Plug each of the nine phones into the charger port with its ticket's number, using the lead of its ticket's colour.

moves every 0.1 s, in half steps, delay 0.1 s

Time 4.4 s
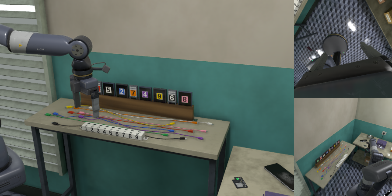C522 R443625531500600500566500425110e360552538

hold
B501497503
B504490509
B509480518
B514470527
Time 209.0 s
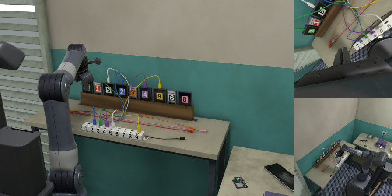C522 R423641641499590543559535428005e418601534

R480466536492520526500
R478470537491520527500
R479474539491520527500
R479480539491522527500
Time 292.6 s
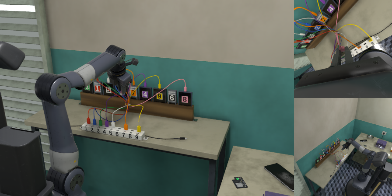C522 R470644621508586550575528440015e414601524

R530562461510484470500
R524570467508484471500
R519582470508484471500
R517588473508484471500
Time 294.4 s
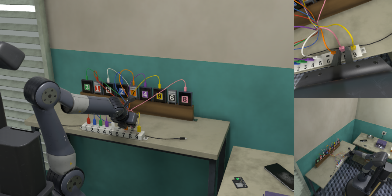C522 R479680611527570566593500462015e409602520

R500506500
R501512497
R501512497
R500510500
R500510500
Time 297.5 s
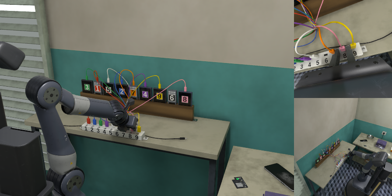C522 R478683610527570566592500462023e409602519

R495430489496506512500
R493418493494510520500
R488416500491512527500
R480428505488512531500
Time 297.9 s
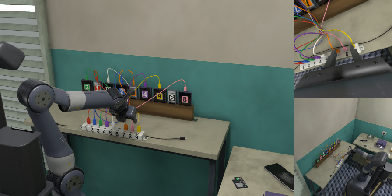C522 R477667608522576562590509457046e405603516

R470442509489512532500
R464454510490514530500
R460464511490514530500
R455472511490514530500
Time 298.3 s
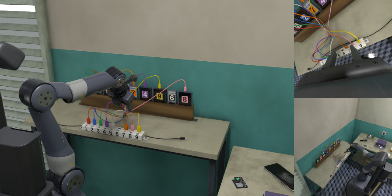C522 R470655610509584553581525446046e408602517

R452480510490516530500
R448486511490516530500
R445490513489516528500
R444496511489518528500
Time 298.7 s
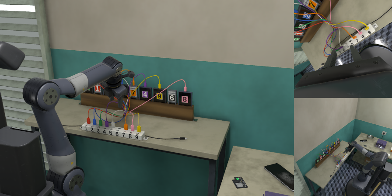C522 R458651612496589546566537435046e410602518

R442500512491520527500
R440504513491520527500
R437508513488520526500
R437510513488518526500
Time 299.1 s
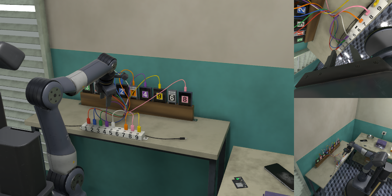C522 R447651615486590541550542424046e412602519

R435512516490520525500
R436516518490522525500
R435518516488522526500
R436520518487520524500
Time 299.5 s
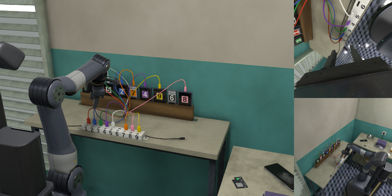C522 R431654619473590535526542413046e414601521

R435520521489520523500
R434524522487522524500
R435524521487522524500
R435526524486522523500
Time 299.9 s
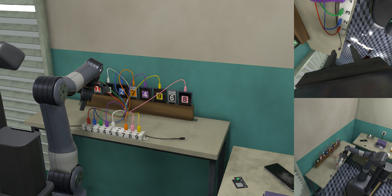C522 R416660623463587532504536407046e416601524

R437526527486522523500
R440526528487520524500
R441528529487522524500
R443528533488522522500
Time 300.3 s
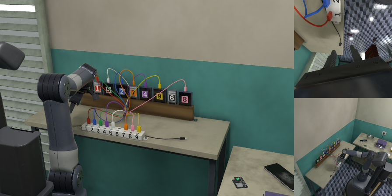C522 R404665629454584529485526404046e417601530

R446528535488522522500
R450530537489522523500
R453532538489522523500
R459532537489522521500
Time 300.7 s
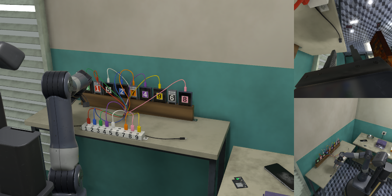C522 R392671637445578530466512407046e418602539

R467532534493520519500
R480530524497516514500
R489524513500510507500
R498510504502504503500
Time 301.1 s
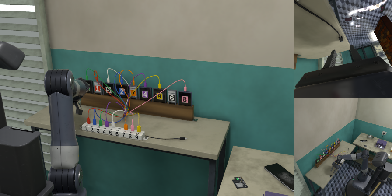C522 R384679644439572534452500412046e418603547

R500502500501502502500
hold
hold
hold
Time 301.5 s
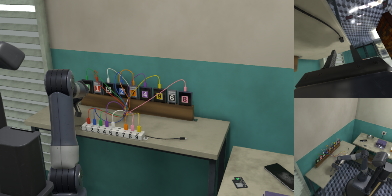C522 R383680645439571535450500413046e418603548

R494508501500500500475
R487520506
R478532511
R473540514
R481536511
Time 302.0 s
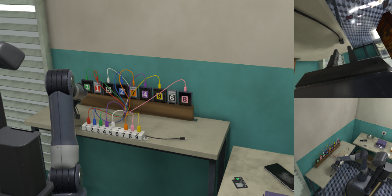C522 R380686647439571535450500413022e416605553

R491526505500502500500
R498518501
R501516497
hold
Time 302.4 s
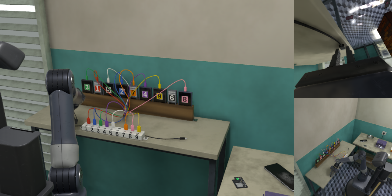C522 R378691648439571536449500414021e416605556

hold
hold
R502500499500500500479
hold
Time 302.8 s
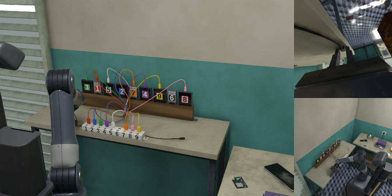C522 R378692648439571536449500414016e416605556

hold
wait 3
R502486499500498500500
R504472502499496498500
R514450515496490493500
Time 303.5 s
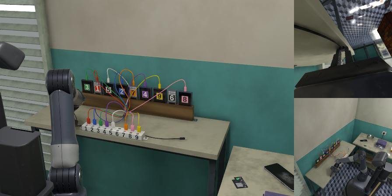C522 R378691648439571535450500414015e416605556

R526438527493482485500
R539436530490478480500
R547440527492474479500
R553444526492474479500
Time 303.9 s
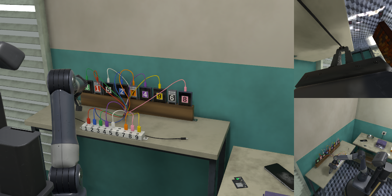C522 R384678654444580523462500407015e417607561

R557450524493474476500
R558456518494474475500
R559460513495474477500
R560464510497472476500
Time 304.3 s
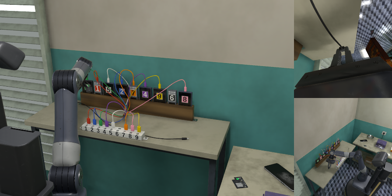C522 R397667658456590508482500402015e419612570

R559466508497472476500
R559468504500474477500
R561470500500474477500
R561472496501474476500
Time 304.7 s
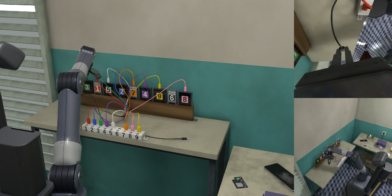C522 R408661660470595500499500400015e420615576

R560476494503474475500
R558476491503474475500
R558478488504474476500
R558480483507474477500
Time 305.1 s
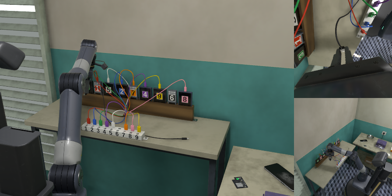C522 R423655659491600498522500402015e422616578

R557482482507474477500
R556482477509472476500
R554486474510472478500
R552488470512474478500
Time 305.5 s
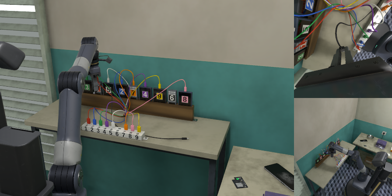C522 R436651655508600504542500409015e422611569

R549490470512474478500
R546492465512474478500
R546494460514474480500
R544496457516474481500
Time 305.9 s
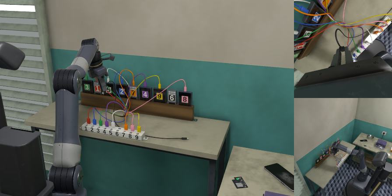C522 R445650649521597514557500418015e421606558

R543500455516474481500
R538504451517474482500
R536508448518474484500
R531514443518476484500
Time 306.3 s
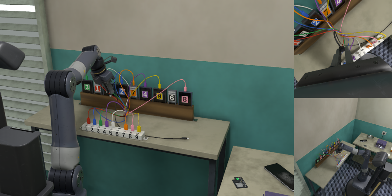C522 R455650638530589534574500433015e418601533

R527522441519476486500
R522532440520474487500
R520542436520474487500
R513560441519476489500
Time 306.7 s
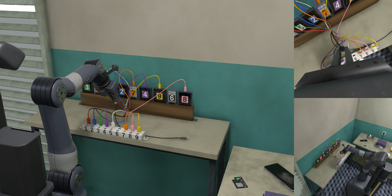C522 R461656625531579553586500449015e411602514

R507576451515480491500
R507586473510486494500
R507584493507490496500
R507562503
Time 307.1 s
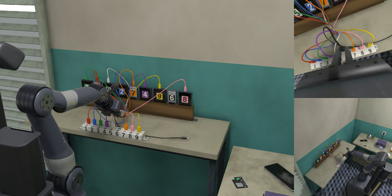C522 R463673617528571565592500461015e407603511

R503536505
R502518503
hold
hold
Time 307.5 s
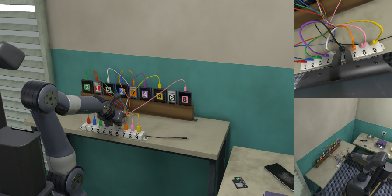C522 R463681618527570566593499462015e409602514

hold
hold
R500500500
R500506500
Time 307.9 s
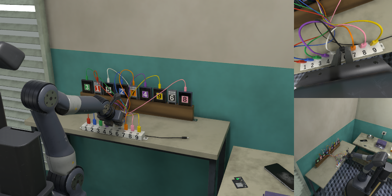C522 R463680618527570566593499462015e409602514

R499512498501500502500
R499512498
R500512500
R500510500
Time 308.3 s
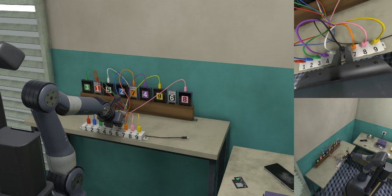C522 R463683618527570566593500462015e410602515

R500508500
R500508500500500500500
hold
hold
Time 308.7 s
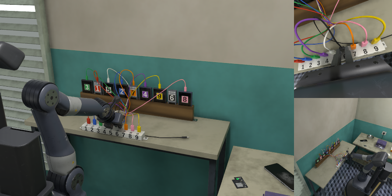C522 R463683617527569567592500462015e410602515

R501516502497500502500
R501526502493500504500
R501532502
R501538502492500502500
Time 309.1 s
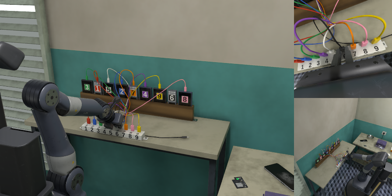C522 R463684618527570567592500462015e410602515

R500534500
R500530500
R500520500493498504500
R500508500497498502500
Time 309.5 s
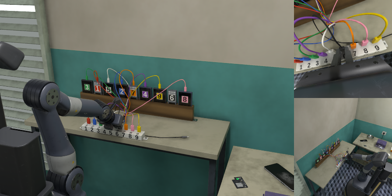C522 R463685618528569567592500462015e410602516

R500502500
R500498500498500501500
R500496500
hold
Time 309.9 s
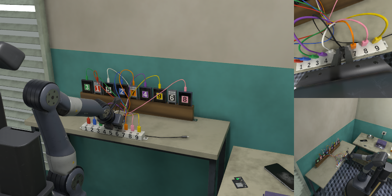C522 R463685618527570566593500462015e410602515

hold
hold
hold
hold
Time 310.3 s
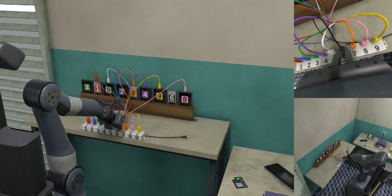C522 R463685618527570566593500462015e410602516

hold
hold
hold
hold
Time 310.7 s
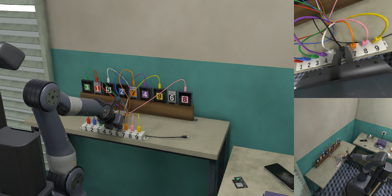C522 R463685618527570566593500462015e410602516

hold
hold
hold
hold
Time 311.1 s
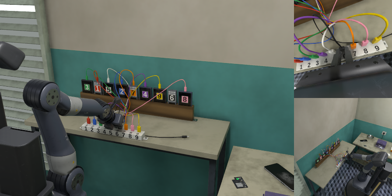C522 R463685618527570566593500462015e410602516

hold
hold
hold
hold
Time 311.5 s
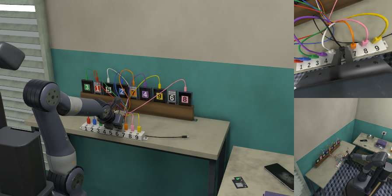C522 R463685618527570566593500462015e410602516

hold
hold
hold
R500498500
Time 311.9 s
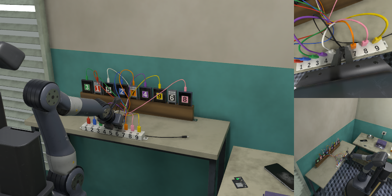C522 R463685618527570566593500462015e410602516

R500498500502500499510
R500498500502500499508
R499502498
hold
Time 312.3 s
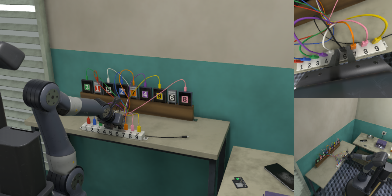C522 R463684618527570566593500462023e410602515

R501500497
R498490492
R494474487498498501523
R493446485493492497500
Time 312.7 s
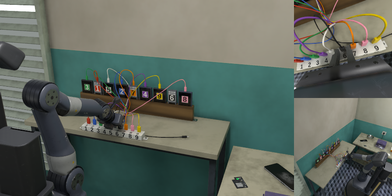C522 R462683617527570566593500462023e408603513

R494424487488484491500
R504418491482480485500
R516420495480480482500
R527428498477480481500
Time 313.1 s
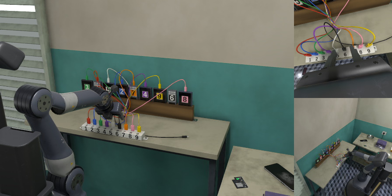C522 R462667614525574562596489474046e405604508

R534442498476480480500
R540454497476480480500
R544460494477480481500
R545468493477480481500
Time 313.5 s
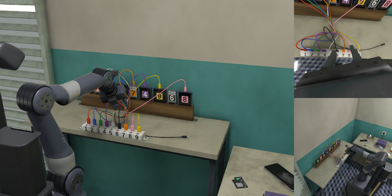C522 R469655613528580553596473490046e407603511

R545474493477482481500
R550480493475482482500
R551484492475480482500
R551490492477480481500
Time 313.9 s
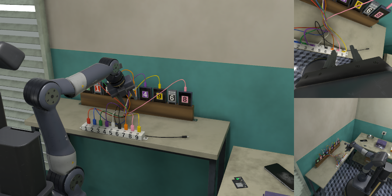C522 R480649611533585540590459514046e412601521

R551494492477480481500
R553498491475478482500
R552500489476480484500
R553504491478480483500
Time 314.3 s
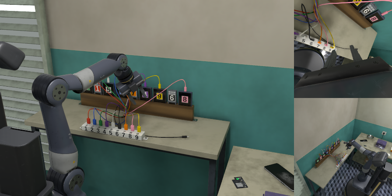C522 R492648609538587530580452536046e417601527

R553508491477478481500
R550510490475478482500
R550512490476480484500
R550516490476480487500
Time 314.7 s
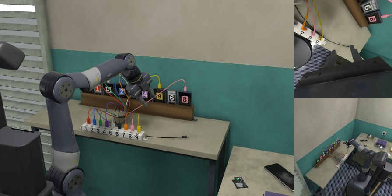C522 R503650607545587521566451557046e421601532

R550518490474478485500
R550520490474478485500
R548522490474478485500
R548526490474478485500
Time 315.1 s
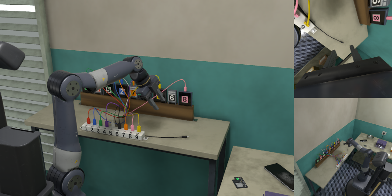C522 R514654605552585513550458576046e427602537

R546528491474478485500
R542530493474480485500
R540534492474480485500
R535536492476478487500
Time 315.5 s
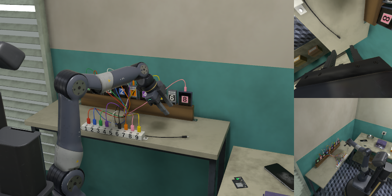C522 R524661604559580505533470590046e431603542

R532540495474478488500
R527542495474478488500
R521546496475478490500
R515546498478478490500
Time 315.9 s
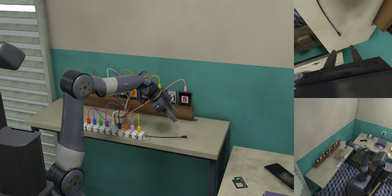C522 R531670603566575500515487598046e435605545

R508548502480480491500
R504538502487484494500
R503528501493490497500
R502514499
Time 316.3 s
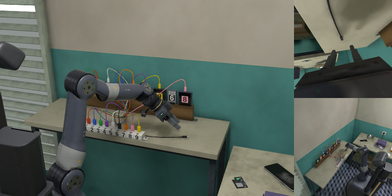C522 R533678603570572500502499600046e437605547

R502504499499498498500
hold
hold
hold
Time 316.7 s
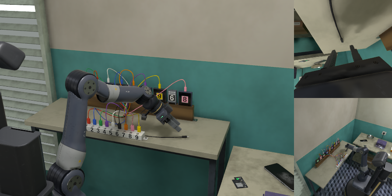C522 R533680603571571500499500600046e437606548

hold
hold
R501498497
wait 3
R506508499500502500471
R514520501500504500500
R524534501500504500500
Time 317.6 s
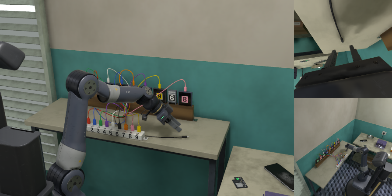C522 R535682603571571499501500600035e439606549

R528540499500504500500
R521536499500504500500
R510526501
R503520501
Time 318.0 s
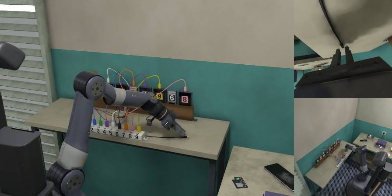C522 R539690603571571498503500600017e444609553

R501516497
R499508498
hold
R500502500
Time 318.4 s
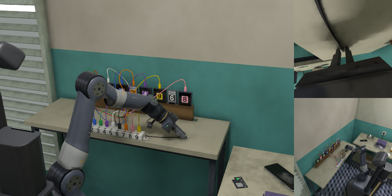C522 R540692603571571498503500600017e445609554

R500502500501500502484
hold
R500502500500500500500
hold
hold
